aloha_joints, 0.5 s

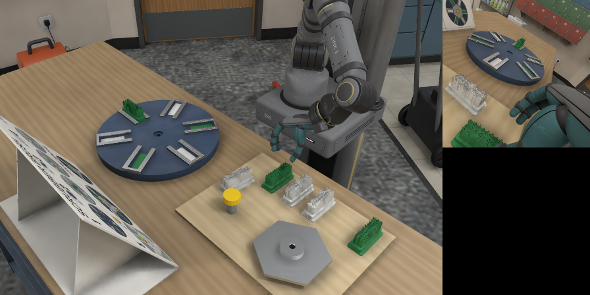R joints -31 23 21 96 -42 88 159, 408 202 89, 29 -2 -96, -2 -100 1, 38, tips 13 14 104, 18 65 105, 3 64 105. Torso joints 489. Base. Camera 1036 654 726, -53 -56 -63, -73 69 0
[-0.536, 0.404, 0.358, 1.674, -0.726, 1.544, 2.778, 0.47, 0.013, 0.014, 0.104, 0.018, 0.065, 0.105, 0.003, 0.064, 0.105, 0.489, 0.000, 0.000, 0.000]

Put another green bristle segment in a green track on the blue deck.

[-0.546, 0.414, 0.359, 1.662, -0.717, 1.554, 2.804, 0.48, 0.012, 0.013, 0.104, 0.018, 0.065, 0.105, 0.003, 0.064, 0.105, 0.489, 0.000, 0.000, 0.000]
